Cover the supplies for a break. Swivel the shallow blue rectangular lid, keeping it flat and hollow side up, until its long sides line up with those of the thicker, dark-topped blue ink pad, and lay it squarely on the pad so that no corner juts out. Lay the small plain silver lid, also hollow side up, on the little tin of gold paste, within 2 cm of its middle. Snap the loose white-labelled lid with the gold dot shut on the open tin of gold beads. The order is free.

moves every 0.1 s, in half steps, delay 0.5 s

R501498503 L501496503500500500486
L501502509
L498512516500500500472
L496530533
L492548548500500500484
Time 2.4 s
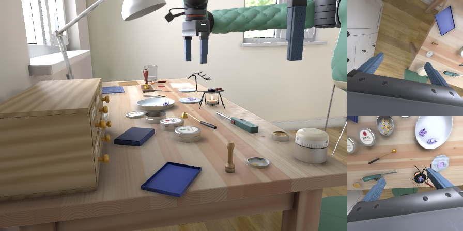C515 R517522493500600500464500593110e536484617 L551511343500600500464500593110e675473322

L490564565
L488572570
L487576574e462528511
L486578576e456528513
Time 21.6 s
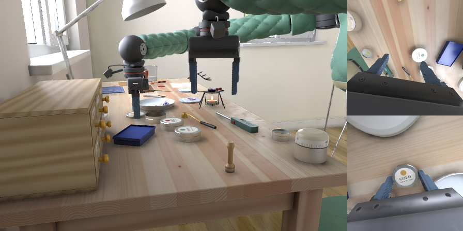C515 R467565486500600500481500598069e532502595 L524535419501600500404501527084e626485345

R503496499
hold
hold
hold
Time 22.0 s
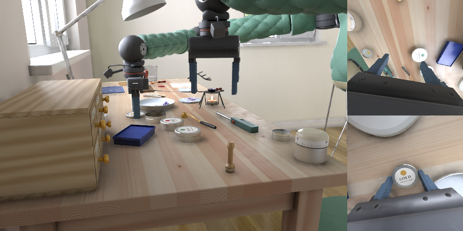C515 R467565486500600500481500598069e532502595 L524535419501600500404501527084e626485345

R503484499
R509470499
R528458494
R549458484500502500500
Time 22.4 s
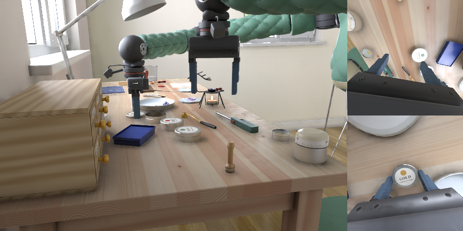C515 R467565485500600500481500598069e532502595 L524535419501600500404501527084e626485345

R566462461e495492481
R572470442
R561480429 L501498498
R541494437500498500500
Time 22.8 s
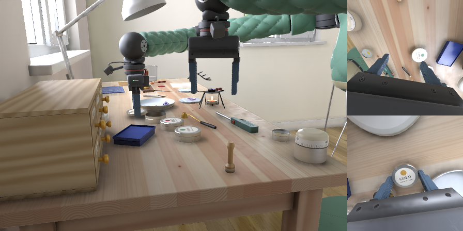C515 R469561485500600500481500598069e532500596 L524535419501600500404501527084e626485345

R523506457
R512512481
R504508495
L501496503
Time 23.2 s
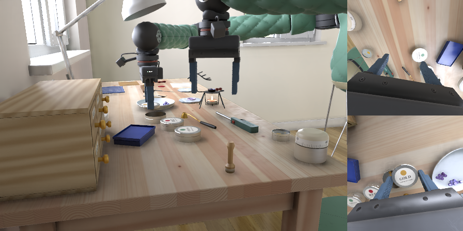C515 R482555475500600500481500598069e531498592 L524535419501600500404501527084e626485345

hold
R502496501
hold
hold
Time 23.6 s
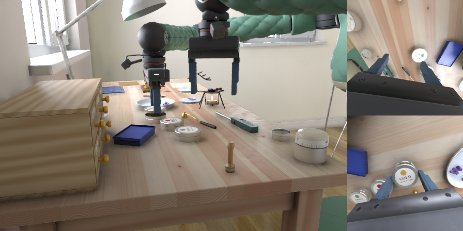C515 R485557469500600500481500598069e530500587 L524535419501600500404501527084e626485345

R502496501 L504498501
hold
L502496501
hold
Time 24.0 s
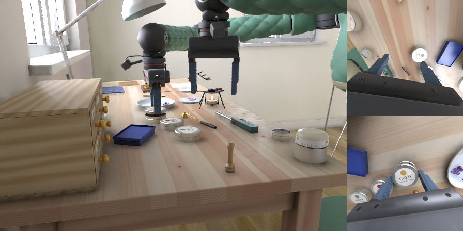C515 R485557469500600500480500598069e530500587 L523535419501600500404501527084e626485345

hold
R502502501
R501506503
R501508503
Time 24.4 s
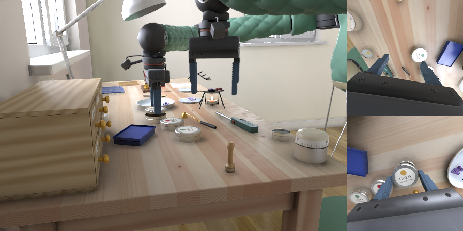C515 R485557469500600500481500598069e530500587 L524535419501600500404501527084e626485345

R501504503498500499500
R502502501
R502502501
R503504499
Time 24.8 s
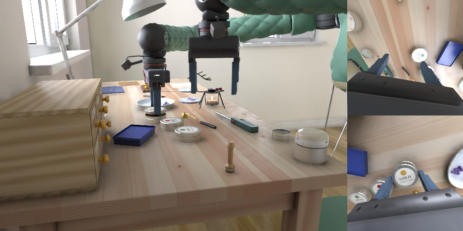C515 R485558469500600500481500598069e530501587 L524535419501600500404501527084e626485345

hold
R502500501
hold
hold
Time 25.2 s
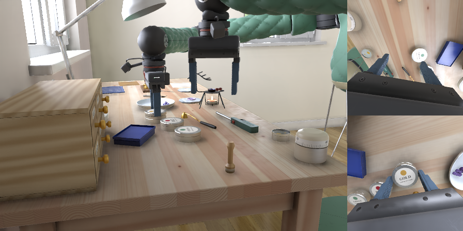C515 R485559469500600499480501598069e530502588 L524535419501600500404501527084e626485345

hold
R502500501
R502506501
R502508501
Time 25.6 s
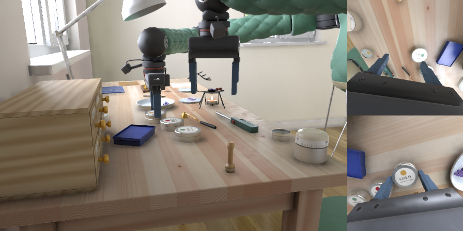C515 R485560469500600499481501598069e530502588 L524535419501600500404501527084e626485345

R502508501e498506482
R502512501e499506485 L502498501
R502514501
R502518501
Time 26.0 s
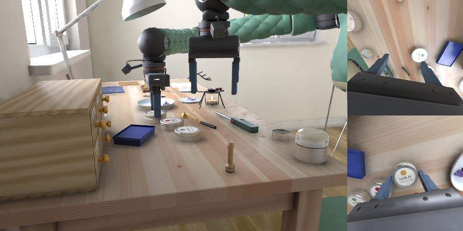C515 R485561469500600499481501598069e531502588 L524535419501600500404501527084e626485345

R502522501
hold
hold
R502514501
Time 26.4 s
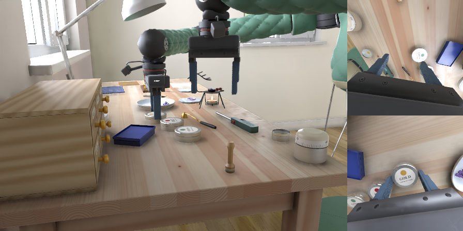C515 R485561469500600499481501598069e531502587 L524535419501600500404500527084e626485345

R502504501
R502496501
R504490501
R504488501500500500500
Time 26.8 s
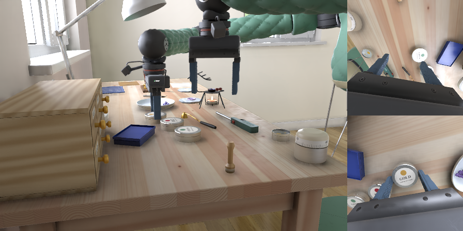C515 R485561469500600499481501598069e530502587 L524535419501600500404500527084e626485345

hold
hold
hold
hold
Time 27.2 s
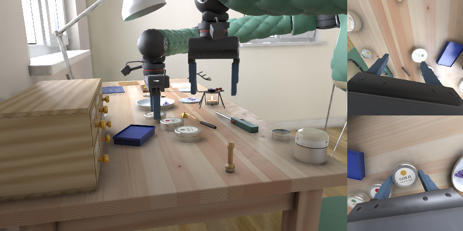C515 R484561469500600499480501598069e530502587 L523535419501600500404501527084e626485345

R502500501
R502502501
R502502501
R502502501
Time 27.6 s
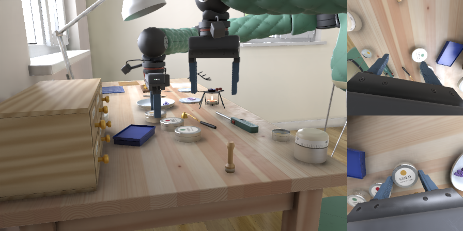C515 R485560469500600500480500598069e530501587 L524535419501600500404501527084e626485345

hold
hold
hold
R502498501500500500511
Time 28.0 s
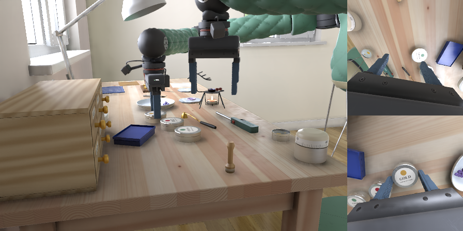C515 R485561469500600500480500598069e530502587 L524535419501600500404501527084e626485345

hold
hold
hold
R501490503
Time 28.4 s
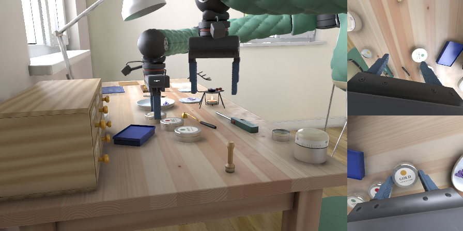C515 R485561469500600500480500598069e530502587 L524535419501600500404501527084e626485345

R503478503
R506466513
R508458529
R512462554499500502500
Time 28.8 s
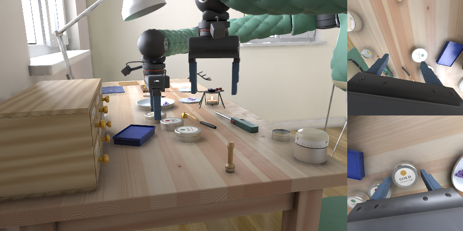C515 R485561469500600500480500598080e530502587 L524535419501600500404501527084e626485345

R518472577e513492567
R519482597499500502500e519490584
R518484605497500501500
R510478602
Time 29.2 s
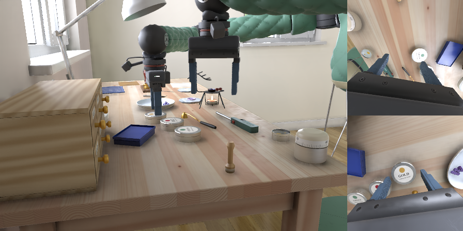C515 R485555473500600500481500598080e531500590 L524535419501600500404501527084e626485345

R501466599
R492452589
R485440584503500499500e517470550
R482440568 L503498499
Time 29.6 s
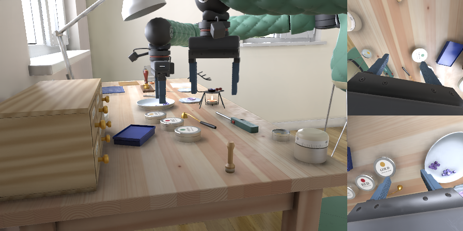C515 R488552489498600499480501598080e535497609 L524535419501600500404501527084e626485345

R482442557503500497500
R488456543
R491470529
R496482516
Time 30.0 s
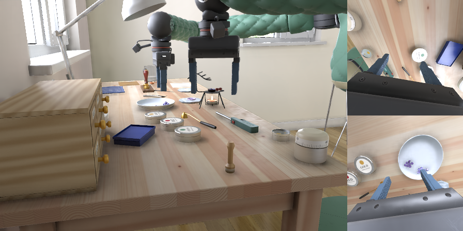C515 R487544508499600498480502598080e541493624 L524535419501600500404501527084e626485345

hold
hold
hold
R504496500
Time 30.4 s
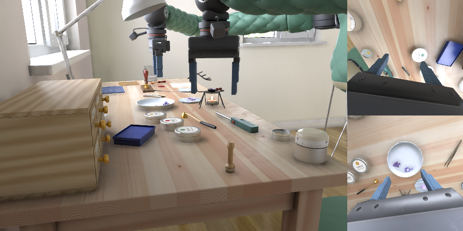C515 R484535518500600499480501598080e543489630 L524535419501600500404501527084e626485345

hold
hold
L502496501
hold
